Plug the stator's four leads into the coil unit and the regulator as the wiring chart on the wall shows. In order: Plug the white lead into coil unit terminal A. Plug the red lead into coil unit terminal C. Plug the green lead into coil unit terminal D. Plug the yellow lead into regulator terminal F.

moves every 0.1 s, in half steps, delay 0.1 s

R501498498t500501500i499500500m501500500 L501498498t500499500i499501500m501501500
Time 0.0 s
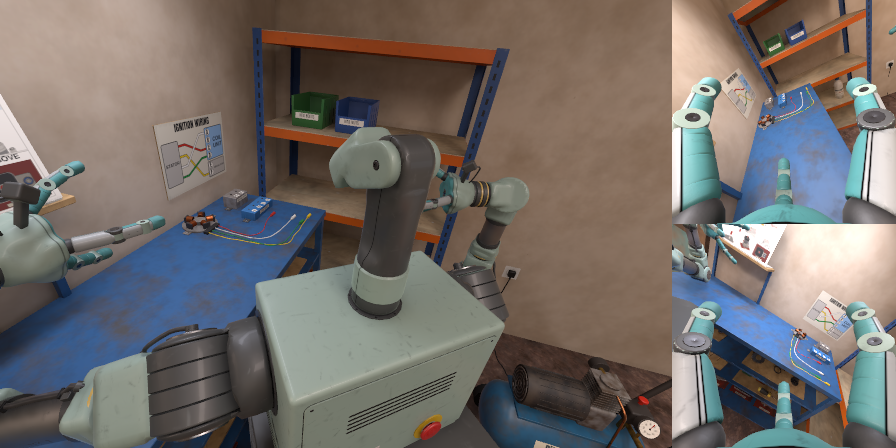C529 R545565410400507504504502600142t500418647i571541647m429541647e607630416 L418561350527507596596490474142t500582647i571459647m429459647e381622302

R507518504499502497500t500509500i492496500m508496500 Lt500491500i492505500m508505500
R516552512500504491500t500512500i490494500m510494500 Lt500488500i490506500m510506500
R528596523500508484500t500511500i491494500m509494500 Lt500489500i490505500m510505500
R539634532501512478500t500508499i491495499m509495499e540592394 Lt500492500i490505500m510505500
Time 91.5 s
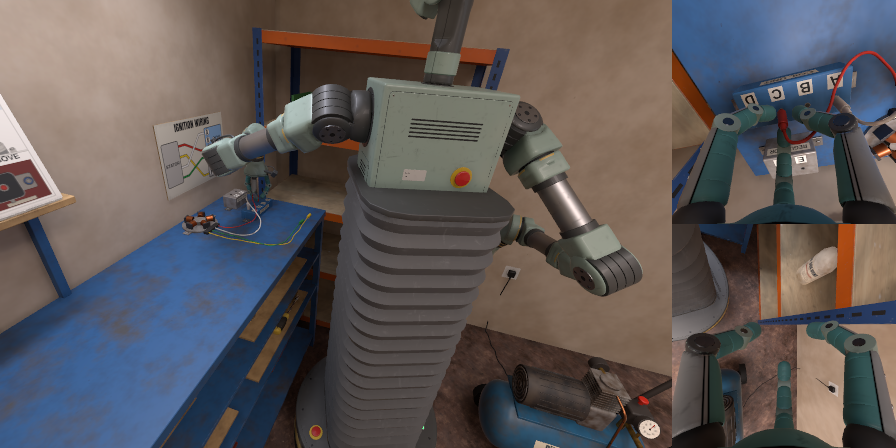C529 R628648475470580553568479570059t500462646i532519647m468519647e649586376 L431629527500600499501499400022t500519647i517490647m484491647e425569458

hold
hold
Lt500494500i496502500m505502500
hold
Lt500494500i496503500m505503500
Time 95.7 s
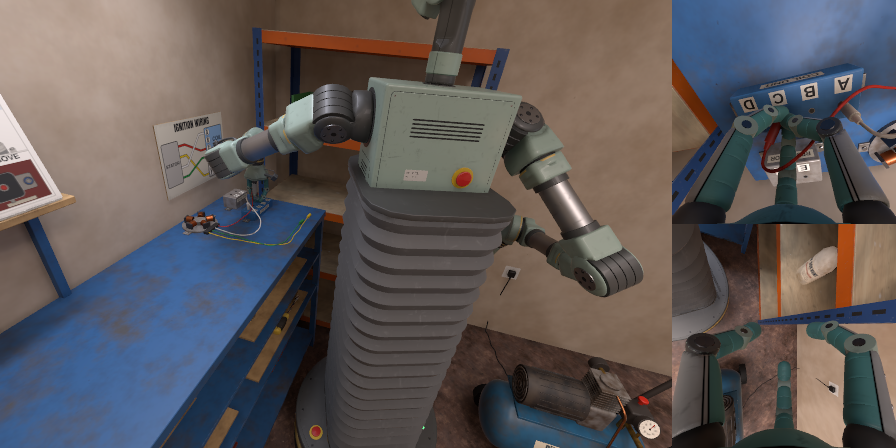C529 R629648475470580553568479570059t500462646i532519647m468519647e649586376 L431632528500600500501500400000t500503643i509503647m492502647e426571458

Lt500495498i480504489m520504489
L500500497t500494497i479505488m521505488
L501496496t500493496i477505487m523506487
L503486494t500492496i476506486m524507486
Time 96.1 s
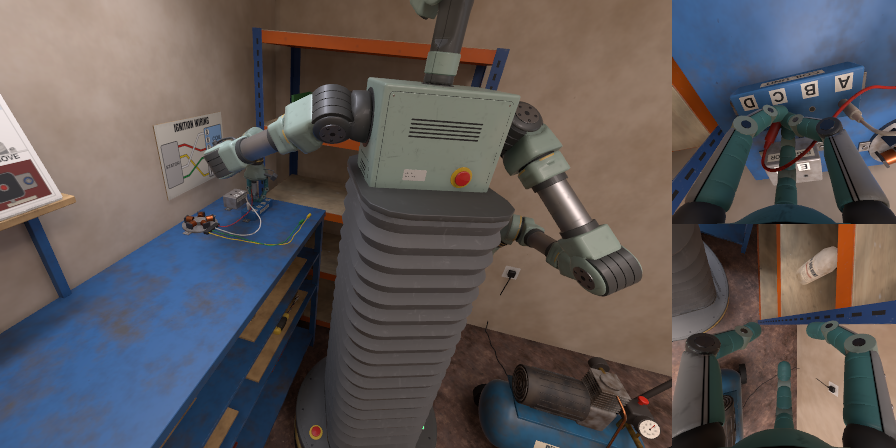C529 R629648475470580552568479570059t500462646i532519647m468519647e649586376 L430632528500600500501500400000t500504644i509502648m491502648e426571458

L507474493t500491495i475507485m525508485
L514458491i474508483m526509483
L524452489t500490494i473509482m527509482
L538452489t500489493i472509481m528510481
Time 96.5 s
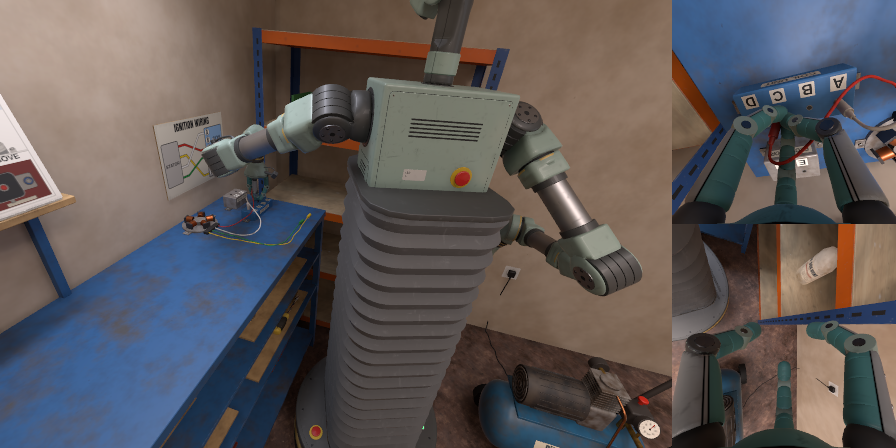C529 R628648476470580552568479570059t500462646i532519647m468519647e649586376 L431629528500600500501500400000t500503644i509502648m491501648e425569457

L548458490i472510480m529510480
L556470490t500488492i471510479m529511479
L561480491t500487492i470511478m530512478
L565490493t500487491i469511477m531512476
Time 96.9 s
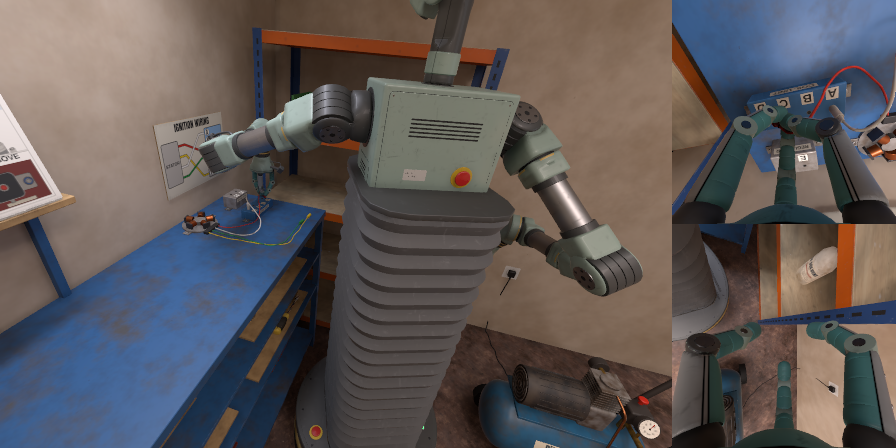C529 R629648475470580552568479570059t500462646i532519647m468519647e649586376 L438623526500600500501500400000t500503643i509502648m491501648e423567457

L566496494t500486491i468512476m532513476
L565502495t500485490i467512475m533513474
L565510495i467513474
L561514497t500484489i466513473m534514472
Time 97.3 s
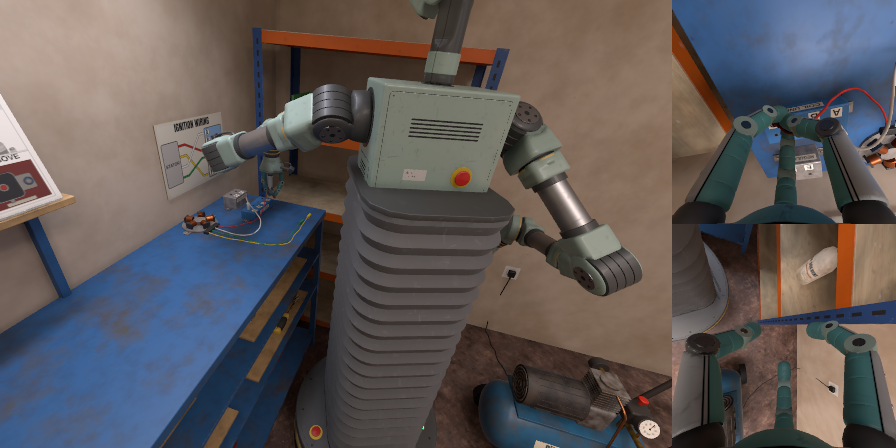C529 R629648475470580552568479570059t500462646i532519647m468519647e649586376 L447623526500600500501500400000t500502643i509501648m492501648e424567459

L558518497i465514471m535514471e522526515
L548516499t500483488i464514470m536515470
L535514498t500482487i464514469m536515469
Li463515468m537516468
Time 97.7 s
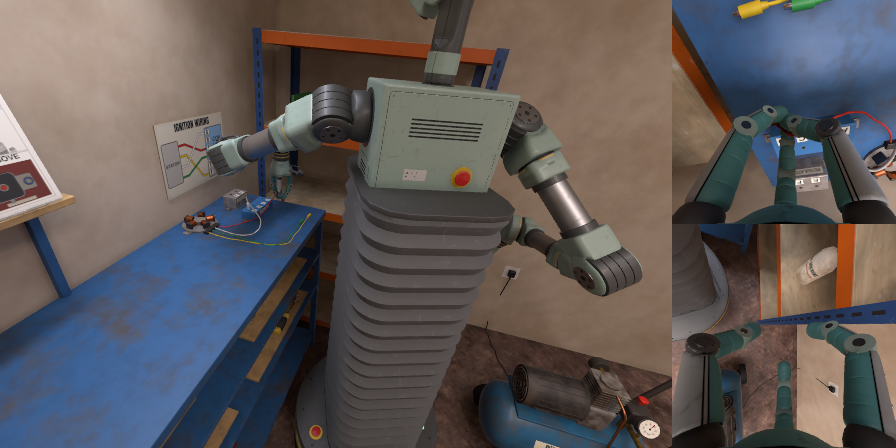C529 R629648475470580552568479570059t500462646i532519647m468519647e649586376 L456626525500600500501500400000t500502643i509501647m492501648e427570461

L511502497t500481486i462515467m538516466
Li462516466m538516465
Lt500480485i461516464m539517464
Lt500479484i460516463m540517462
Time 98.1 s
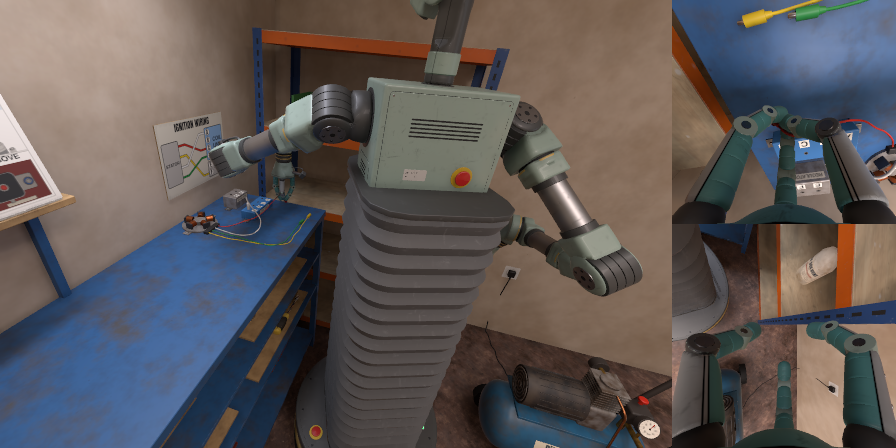C529 R629648475470580552568479570059t500462646i532519647m468519647e649586376 L457627525500600500501500400000t500502643i509502647m492501648e428571461

Li460517462
L503500497t500482486i463516466m537517465
L504508496t500504499i485504487m515505487
L510516493t500533505i520485500m481485500
L515522490t500553505i541472500m459472500
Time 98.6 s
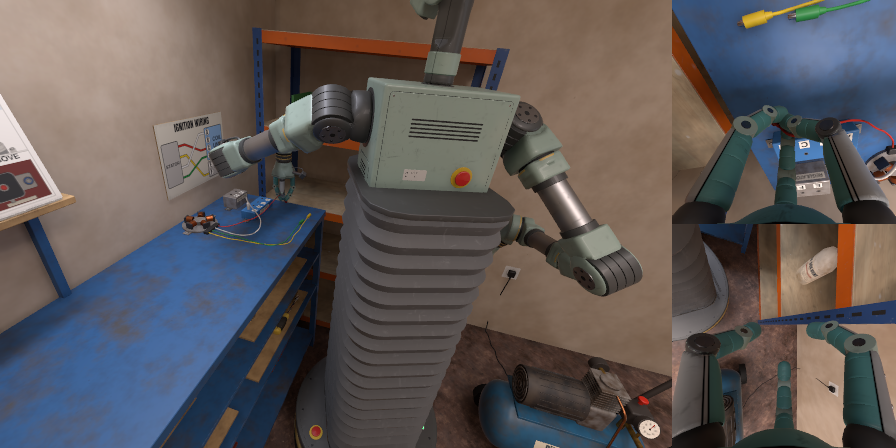C529 R629648475470580552568479570059t500462646i532519647m468519647e649586376 L458627525500600500501500400000t500503643i509502647m491502647e428572461

L518524487t500548505i540473501m460473501
L519524485t500527499i526481499m473481499
L518524481
L516524480
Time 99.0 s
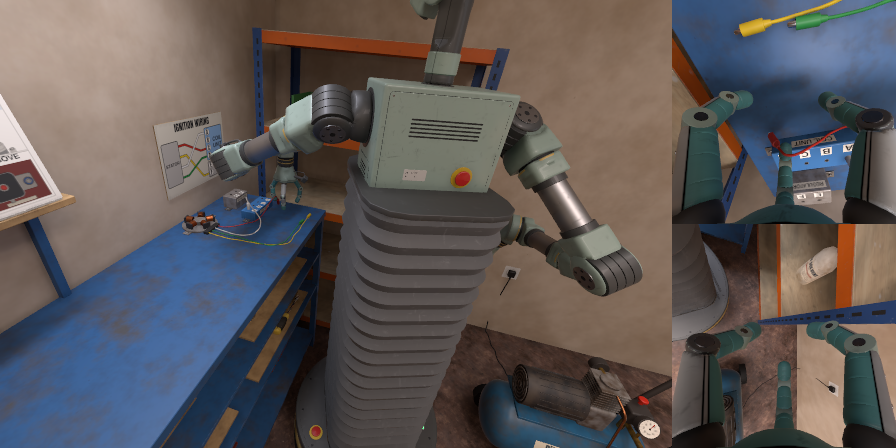C529 R629648475470580552568479570059t500462646i532519647m468519647e649586376 L460631524500600500501500400090t500554647i546476647m454475648e429574461

L514522477
L512520476
L511518474
L509516473
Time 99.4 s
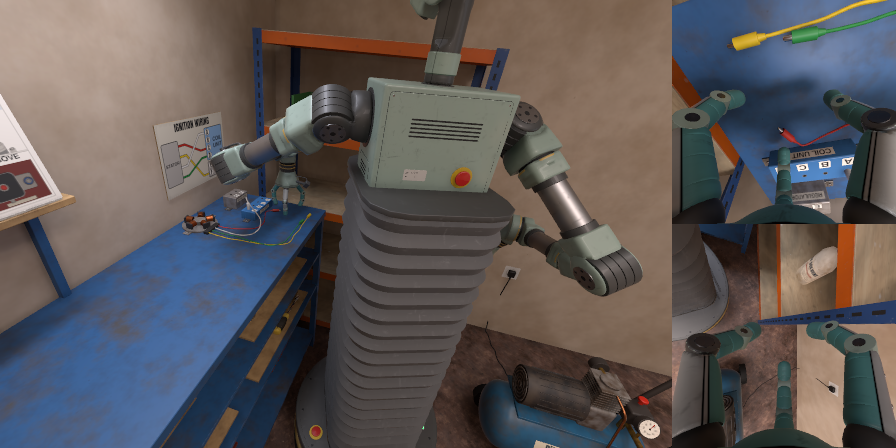C529 R629648475470580552568479570059t500462646i532519647m468519647e649586376 L462635521500600500501500400097t500557647i549472646m451471647e429576459

L508514474
L508512474
L505510474
L505508477
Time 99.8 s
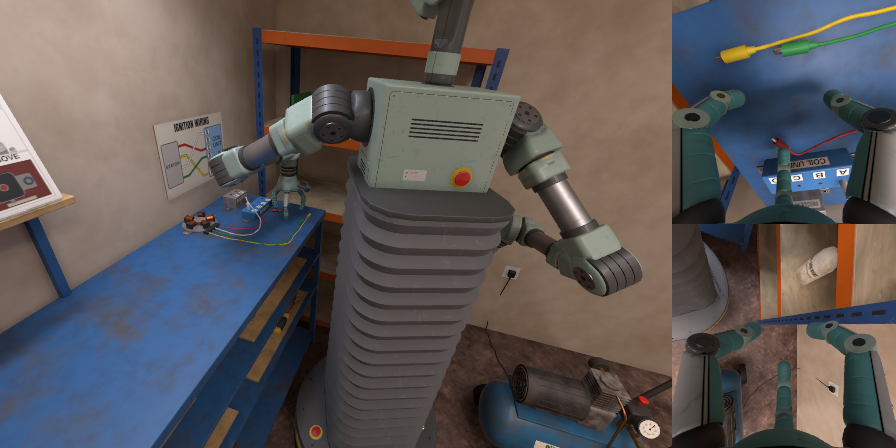C529 R629648475470580552568479570059t500462646i532519647m468519647e649586376 L463637517500600500501500400098t500557647i549472646m451471647e429577456

L507504481
L507502484
L508500488
L510498490
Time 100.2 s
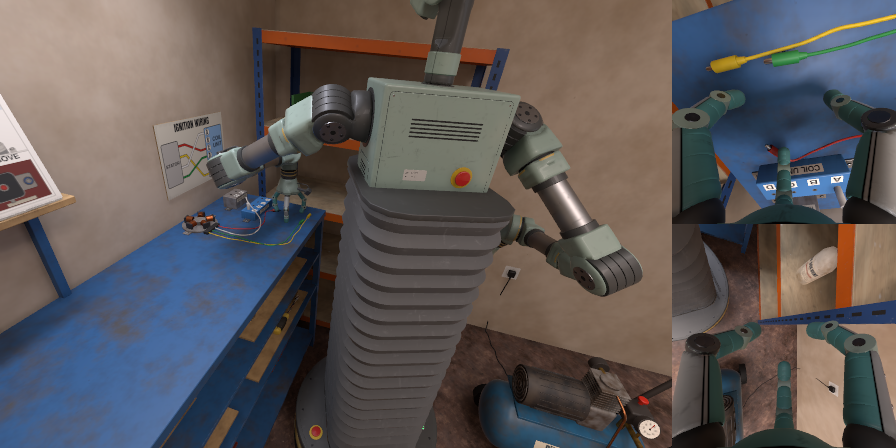C529 R629648475470580552568479570059t500462646i532519647m468519647e649586376 L464639515500600500501500400098t500557647i549472646m451471647e428577454

L508496491
L508496491
L508496491
L510496493
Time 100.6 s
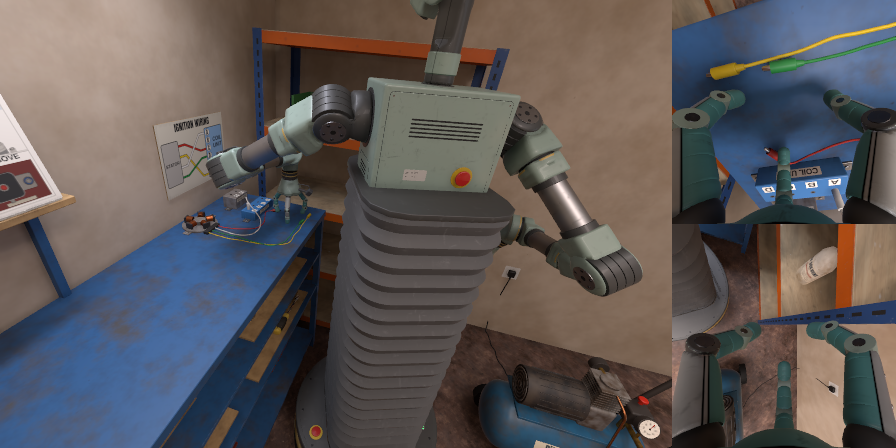C529 R629648475470580552568479570059t500462646i532519647m468519647e649586376 L465639513500600500501500400098t500557647i549472646m451471647e428577454

L510494493
L508494494
L510494495
L508494494
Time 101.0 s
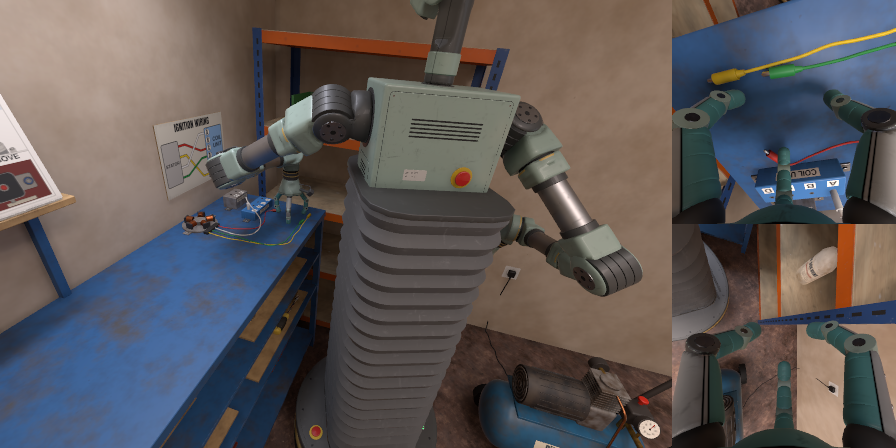C529 R629648475470580552568479570059t500462646i532519647m468519647e649586376 L466638512500600500501500400098t500557647i549472646m451471647e428577453

L510494493
L510494493
L510494493
L508496494
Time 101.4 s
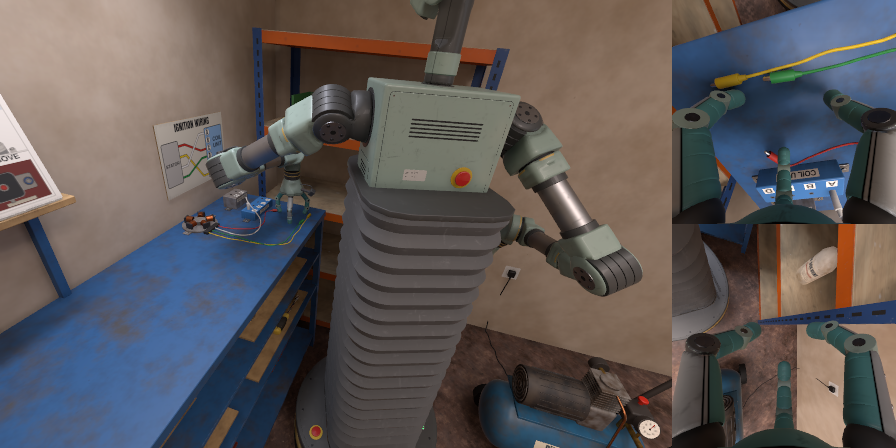C529 R629648475470580552568479570059t500462646i532519647m468519647e649586376 L467638512500600500501500400098t500557647i549472646m451471647e428577454

L508496494
L508496494
L508494494
L510494493
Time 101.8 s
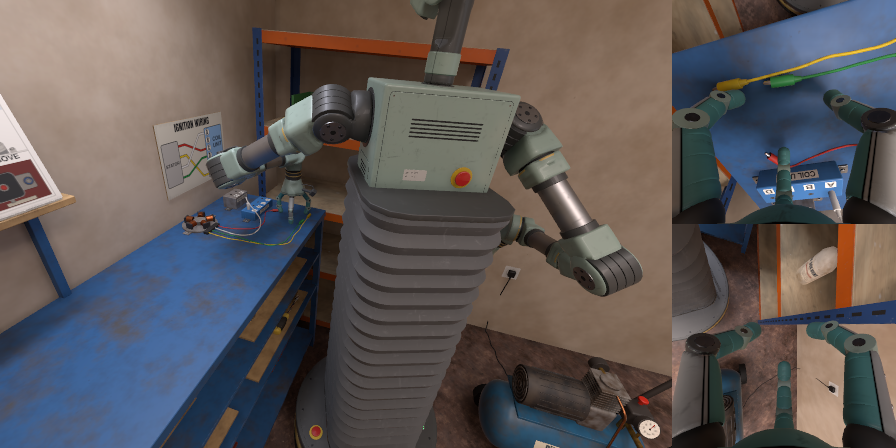C529 R629648475470580552568479570059t500462646i532519647m468519647e649586376 L469638511500600500501500400098t500557647i549472646m451471647e428577454

L508496494
hold
hold
hold
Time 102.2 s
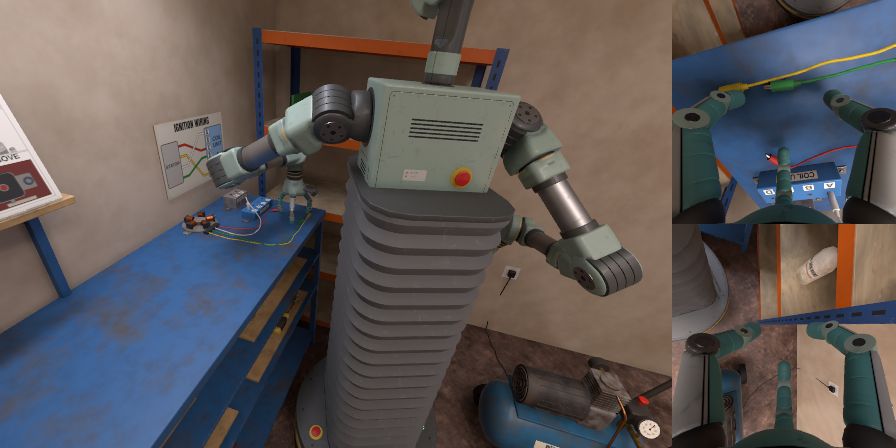C529 R629648475470580552568479570059t500462646i532519647m468519647e649586376 L470637510500600500501500400098t500557647i549472646m451471647e428577454

L496496504
L490496513e504504504
L484494523e506504508
L478494529
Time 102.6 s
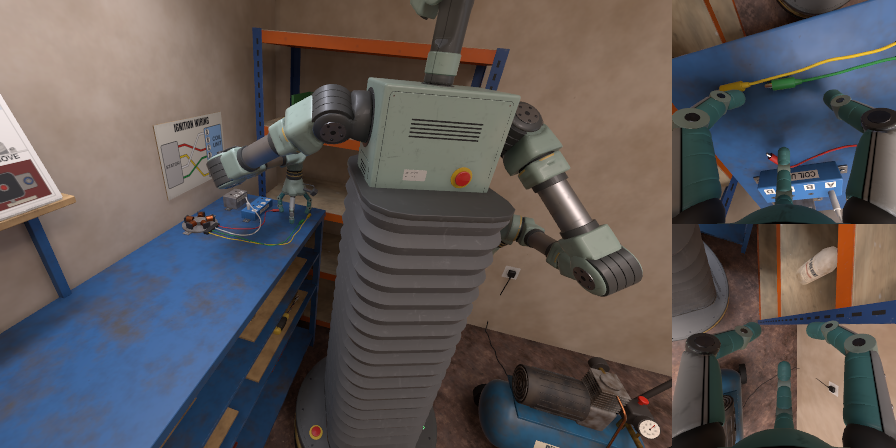C529 R629648475470580552568479570059t500462646i532519647m468519647e649586376 L469637511500600500501500400098t500557647i549472646m451471647e428577454

L475494532
L474494533
L475494535
L474494536
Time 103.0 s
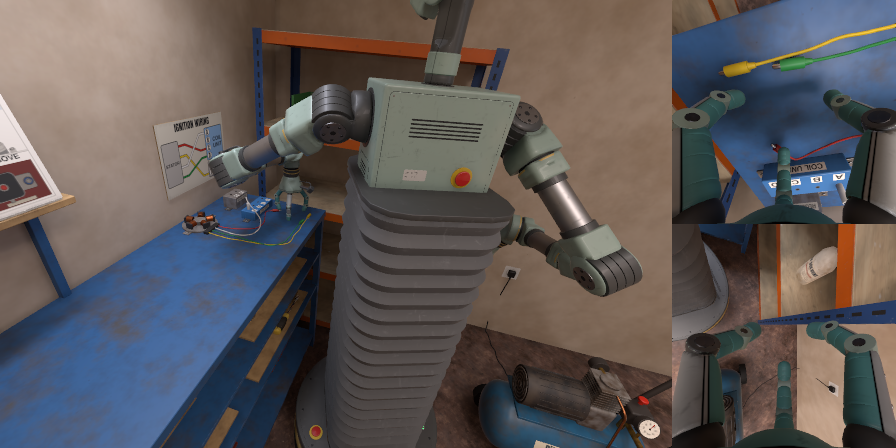C529 R629648475470580552568479570059t500462646i532519647m468519647e649586376 L465637516500600500501500400098t500557647i549472646m451471647e429577456

L474496533
L475502532
L481514523
L486524515
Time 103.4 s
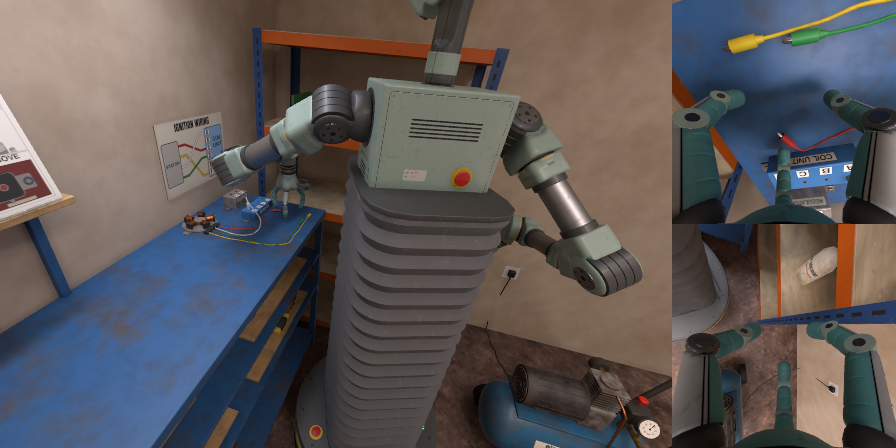C529 R629648475470580552568479570059t500462646i532519647m468519647e649586376 L462637522500600500501500400098t500557647i549472646m451471647e430577458

L490526496
L495520479500500500500
L503508467500500497500
L510500460500500494500
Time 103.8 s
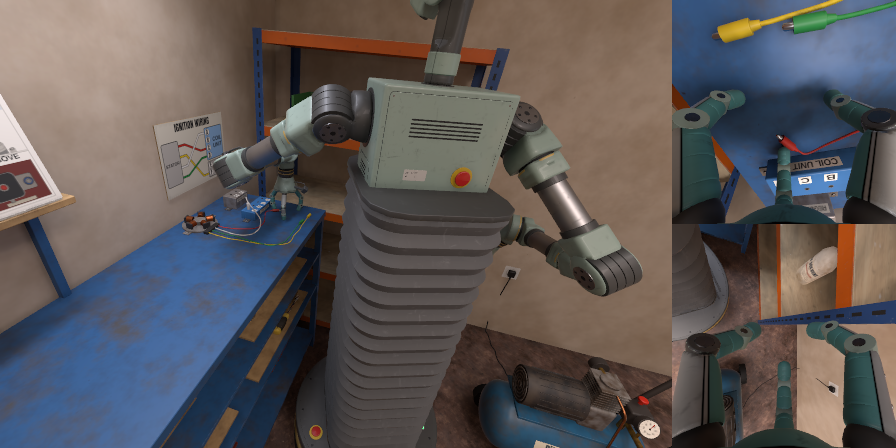C529 R629648475470580552568479570059t500462646i532519647m468519647e649586376 L460640522501600500501500400098t500557647i549472646m451471647e431578458

L519494463498500490500
L525492465497500489500
L526492472497500489500
L522494480495500490500
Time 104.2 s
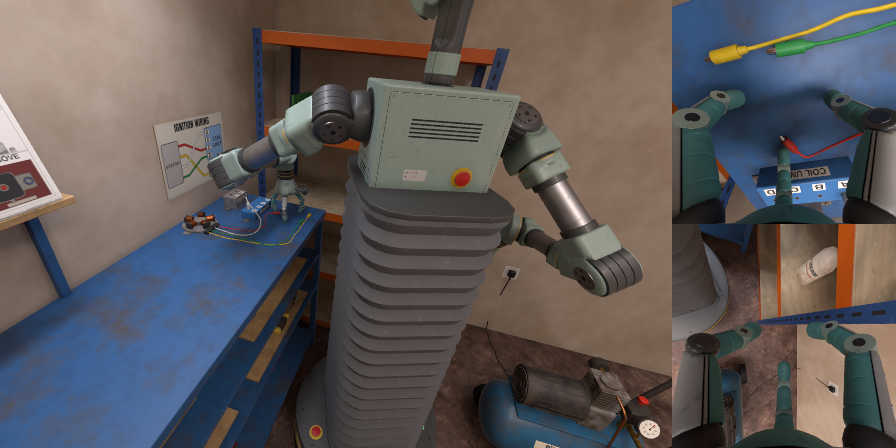C529 R629648475470580552568479570059t500462646i532519647m468519647e649586376 L463640516505600499501499400098t500557647i549472646m451471647e429578454

L515494487498500493500
hold
hold
hold
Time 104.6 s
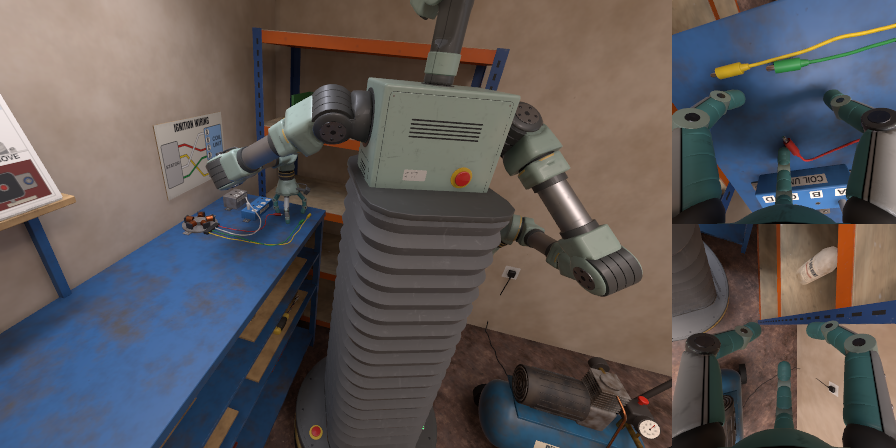C529 R629648475470580552568479570059t500462646i532519647m468519647e649586376 L465640514509600498501498400098t500557647i549472646m451471647e428578453

L500498497
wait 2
L493498499
L486498500
L474498498
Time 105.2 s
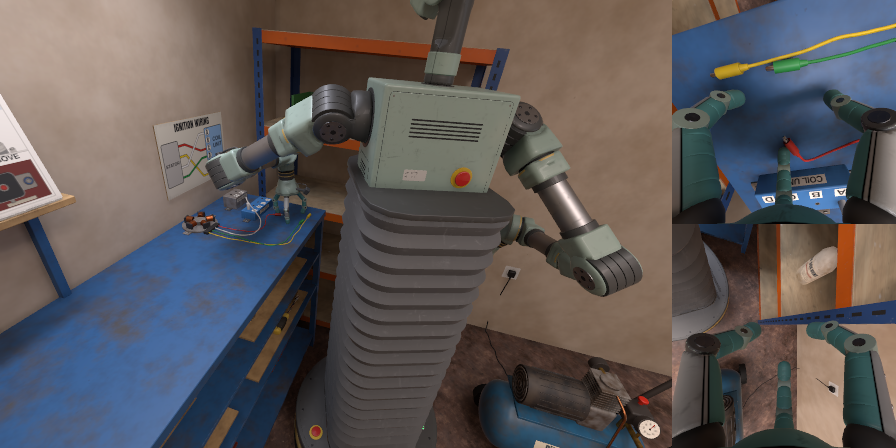C529 R629648475470580552568479570059t500462646i532519647m468519647e649586376 L465640514509600498501498400098t500557647i549472646m451471647e428577453

L471496492e494498486
L483496484498500496500
L499494477498500493500
L516492474498500490500
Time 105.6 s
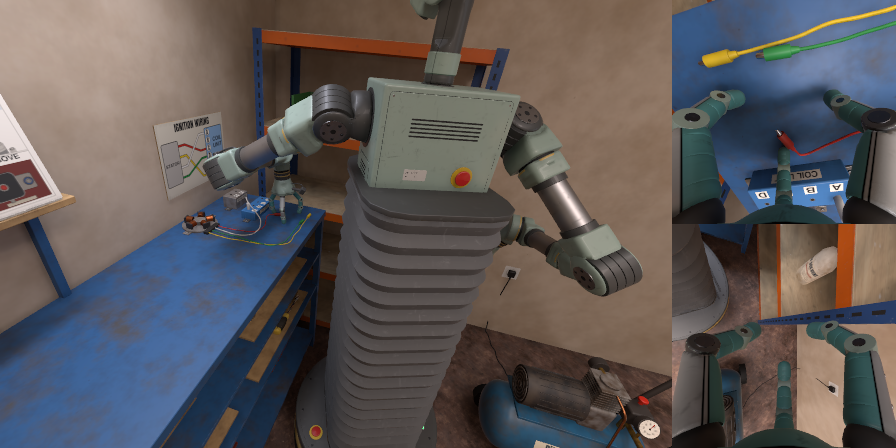C529 R629648475470580552568479570059t500462646i532519647m468519647e649586376 L461640513510600498501498400098t500557647i549472646m451471647e427577451

L528490474497500489500
L531486479
L528480485498500493500
L520472491
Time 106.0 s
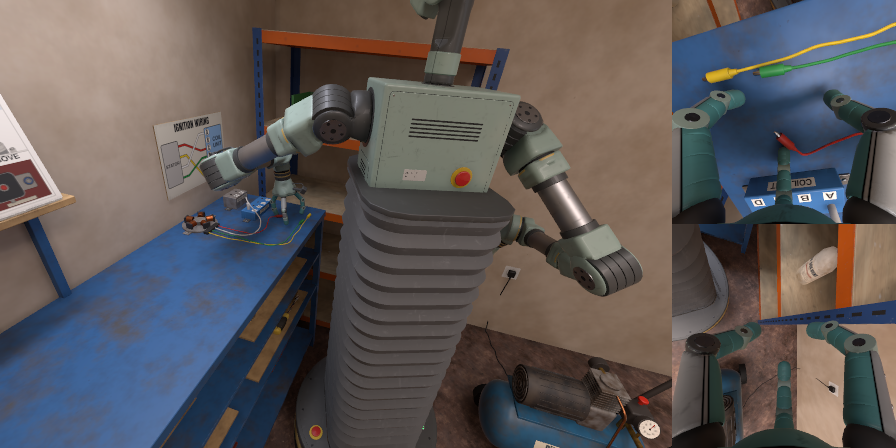C529 R629648475470580552568479570059t500462646i532519647m468519647e649586376 L465639510514599496501496400098t500557647i549472646m451471647e426576449

L510466498500500500500
L503466500500500503500
L500470503
L499480501500500503500
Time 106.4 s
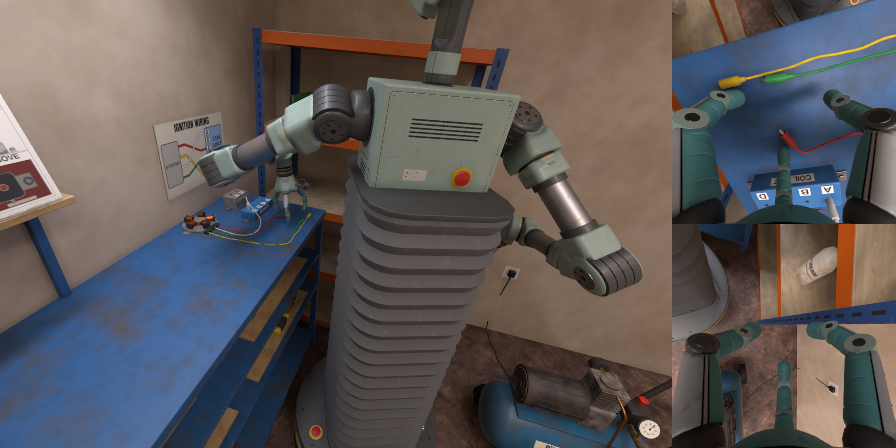C529 R629648475470580552568479570059t500462646i532519647m468519647e649586376 L466634510515599496501496400098t500557647i549472646m451471647e425575450

L500486500
hold
hold
hold
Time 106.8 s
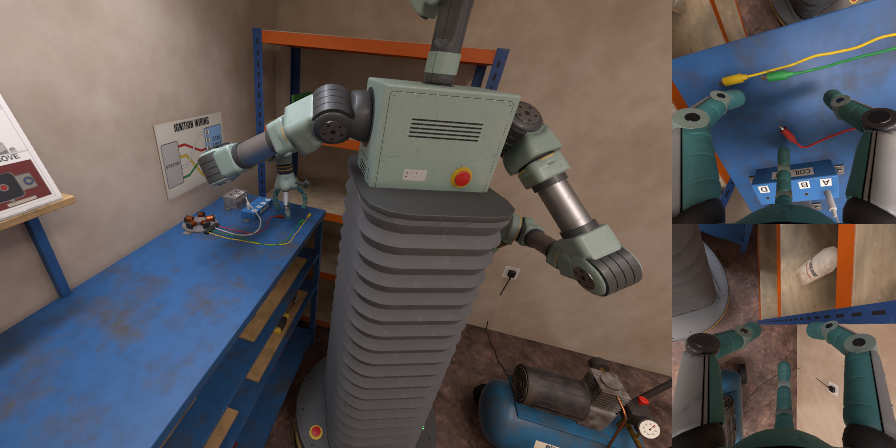C529 R629648475470580552568479570059t500462646i532519647m468519647e649586376 L466632510514599496501496400098t500557647i549472646m451471647e424573450

hold
L483498503503512506500t500490500i492504500m507504500
L465500508506524508500t500487500i489506500m510506500
L441502513509540514500t500488500i489506500m510506500
L428502515509550517500t500489500i490506500m510506500
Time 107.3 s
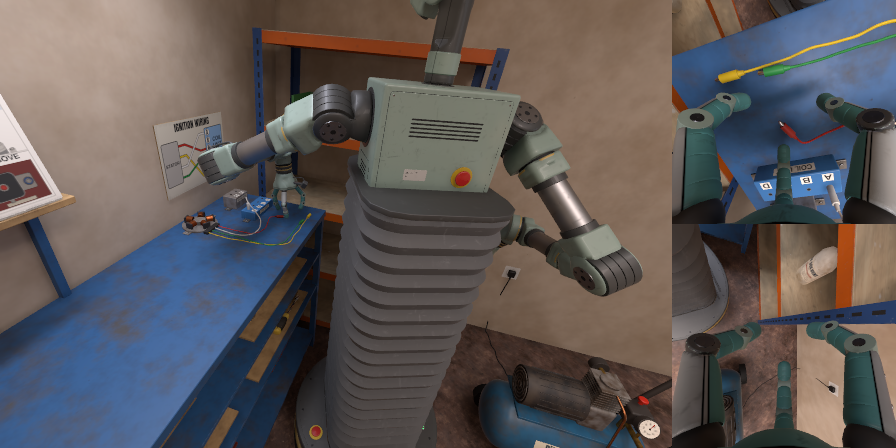C529 R629648475470580552568479570059t500462646i532519647m468519647e649586376 L463633511511599497495498400080t500547647i541476646m458475647e424573450

L428502512509550517500t500495499i493504499m507504499
L439502512509542514500t500480495i475515492m526515492
L459500505506528511500t500498500i498501500m502501500
L477498503503516506500t500484496i482511494m519511494
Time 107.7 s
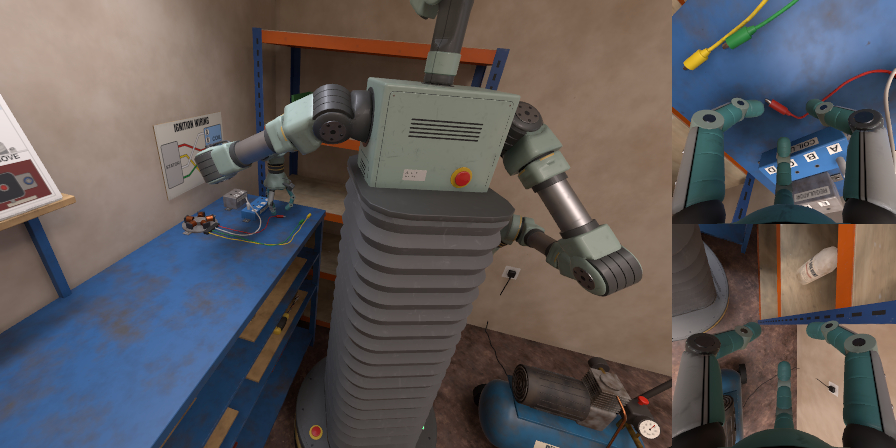C529 R629648475470580552568479570059t500462646i532519647m468519647e649586376 L453633513503600500471501404043t500532644i524486643m475485644e423572449

Lt500508502i510494503m490495503
hold
hold
hold
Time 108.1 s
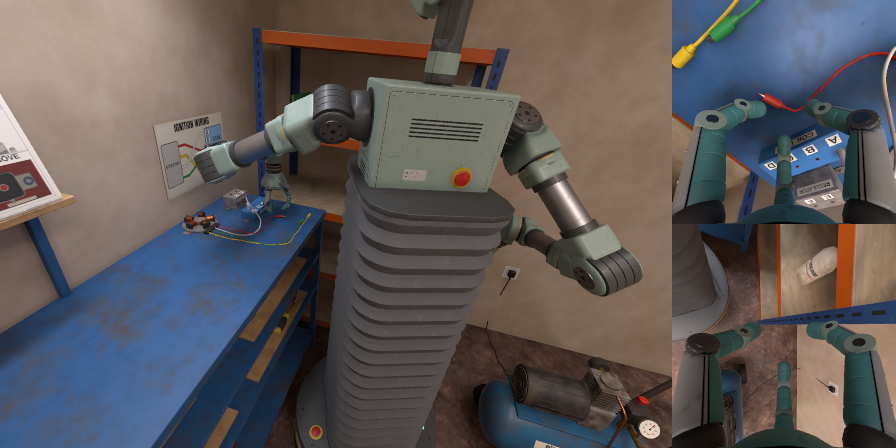C529 R629648475470580552568479570059t500462646i532519647m468519647e649586376 L451633513502600500466501406054t500537646i530483646m470483646e423571449

hold
hold
Lt500491500m508504500
Lt500481500m516509500
hold
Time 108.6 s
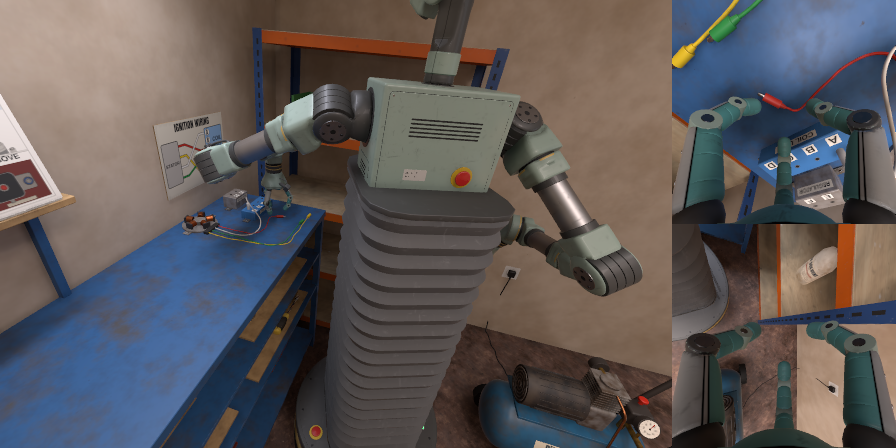C529 R629648475470580552568479570059t500462646i532519647m468519647e649586376 L451633513502600500466501406054t500534646i533481646m470483646e423571449

Lm510506500
Lt500496500
hold
hold
hold
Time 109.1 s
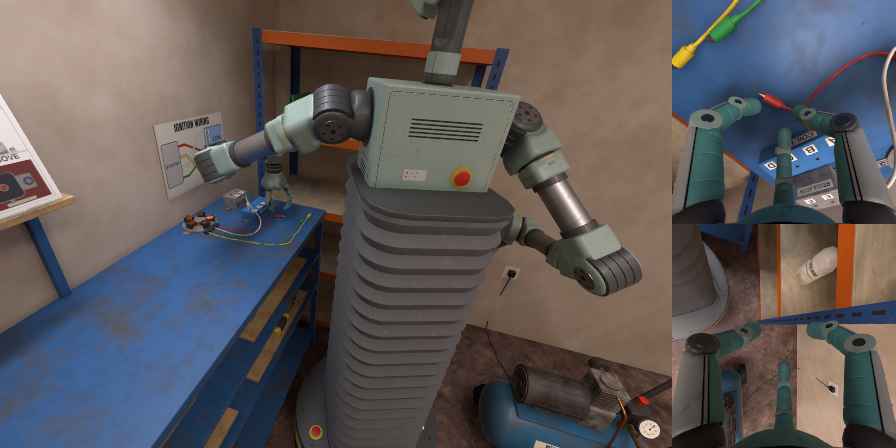C529 R629648475470580552568479570059t500462646i532519647m468519647e649586376 L451633513502600500467501406035t500519646i533481646m483491647e423571449

hold
L503506497
L506514497
L506522497e511522497
L503524497
L501524499
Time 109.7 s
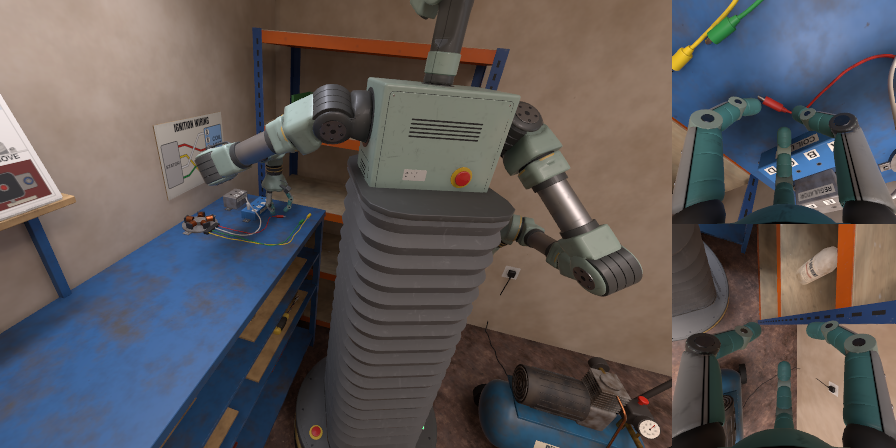C529 R629648475470580552568479570059t500462646i532519647m468519647e649586376 L451636513502600500467501406035t500519646i533481646m483491647e423573448

L501522499
L501516499
L501514499
L500510497
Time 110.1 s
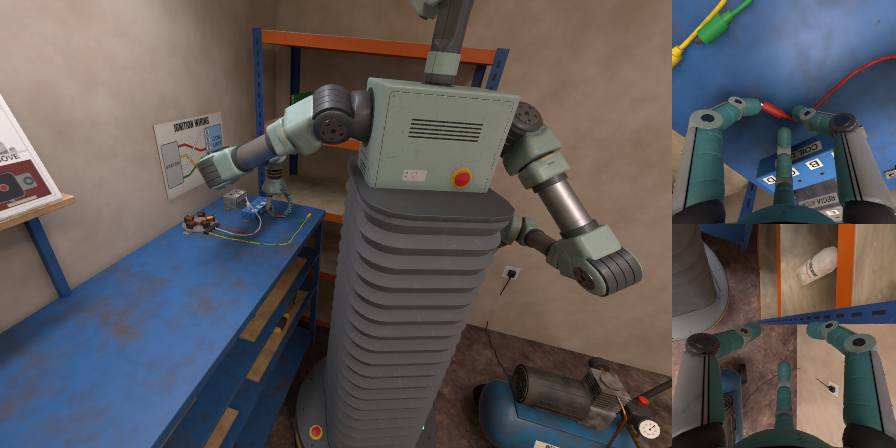C529 R629648475470580552568479570059t500462646i532519647m468519647e649586376 L451639513502600500466501406035t500519646i533481646m483491647e425575448

L501508499
hold
L501502499
hold
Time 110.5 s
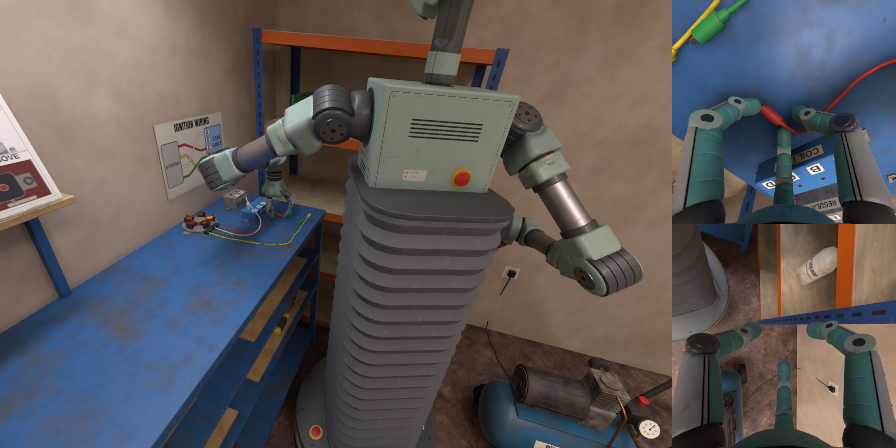C529 R629648475470580552568479570059t500462646i532519647m468519647e650586376 L451641513502600500467501406035t500519646i533481646m483491647e425576448

hold
hold
Lt500491500m508505500
hold
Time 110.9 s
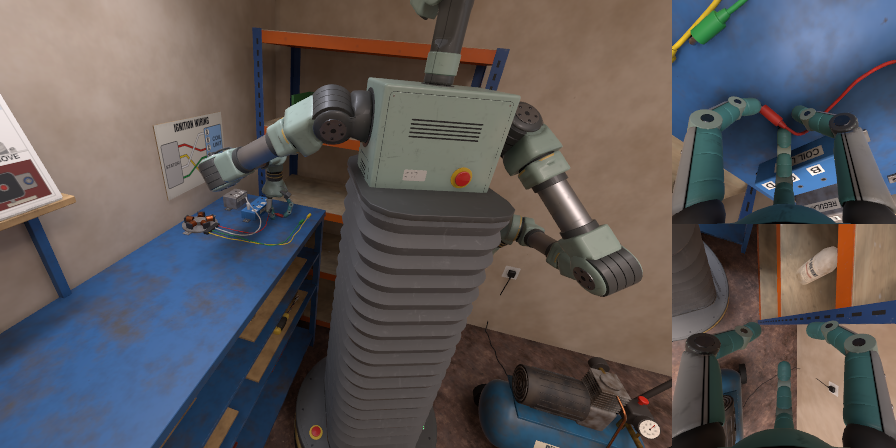C529 R629648475470580552568479570059t500462646i532519647m468519647e650586376 L452641513502600500467501406035t500519646i533481646m483491647e425576448

Lm507504500
hold
hold
hold
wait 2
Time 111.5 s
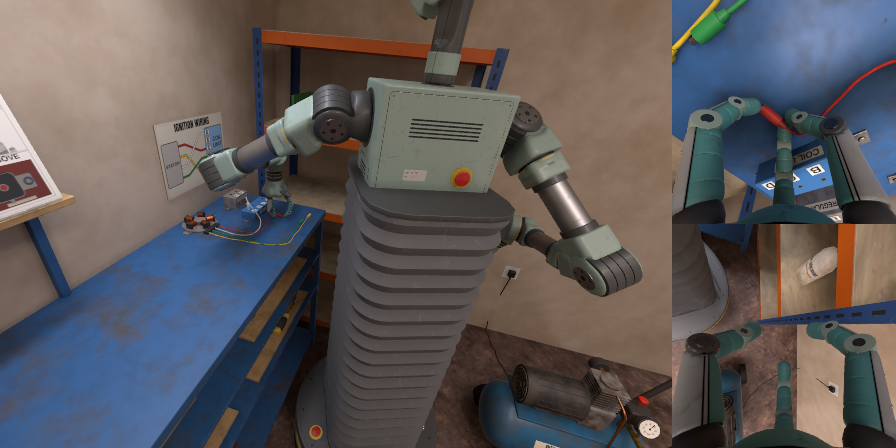C529 R629648475470580552568479570059t500462646i532519647m468519647e649586376 L452641513502600500467501406023t500510646i533481646m491495647e425576448

hold
hold
hold
hold
L500498500
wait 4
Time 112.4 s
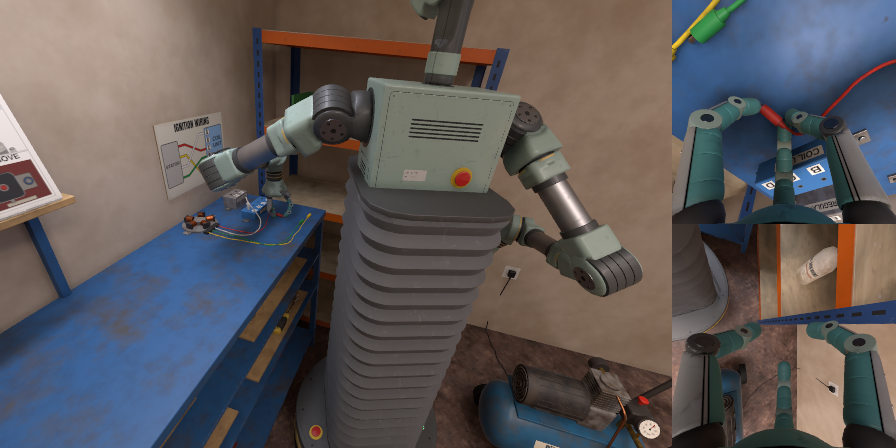C529 R629648475470580552568479570059t500462646i532519647m468519647e649586376 L451641513502600500466501406023t500510646i533481646m491495647e425576448

L500494497503500494500
L497488497502500486500
L496482496505500474500
L494478497507500463500
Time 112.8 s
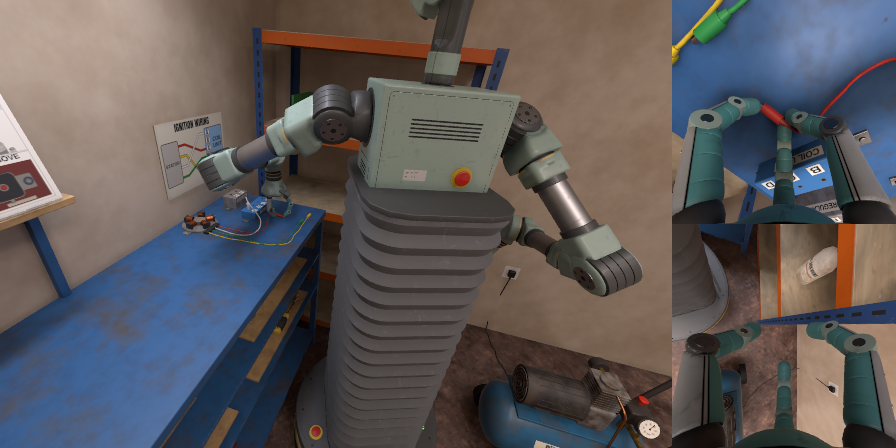C529 R629648475470580552568479570059t500462646i532519647m468519647e649586376 L451640513505600501466503406023t500510646i533481646m491495647e425576447

L493478496509500456500
L493480496510500452500
L493482499509500453500
L494486500509500459500
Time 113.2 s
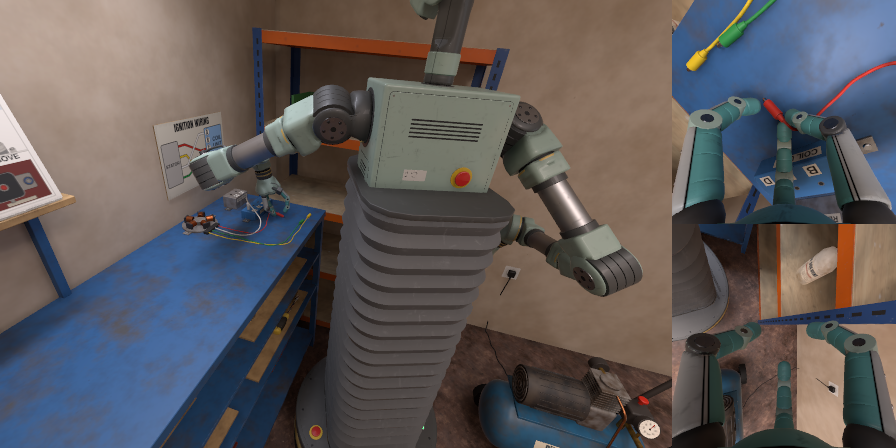C529 R629648475470580553568479570059t500462646i532519647m468519647e650586376 L451638513527596505468513406023t500510646i533481646m491495647e422574442

hold
L499494499504500484500
hold
hold
